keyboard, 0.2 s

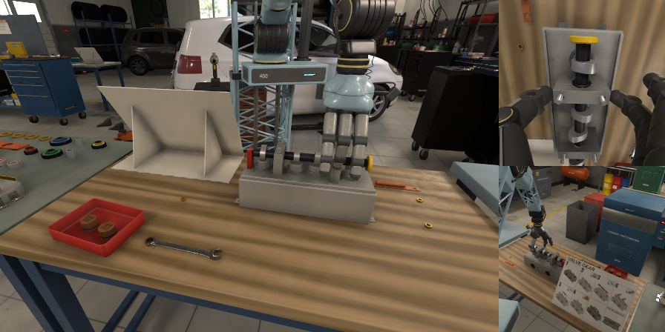R 209 239 528, 0 100 -1, -23 -1 -97, 82, tips 0 -54 176, 30 95 176, 0 51 178, -30 95 176. Base. Camera 394, 0 47 88, 100 0 0

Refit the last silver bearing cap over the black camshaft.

> r7 z2
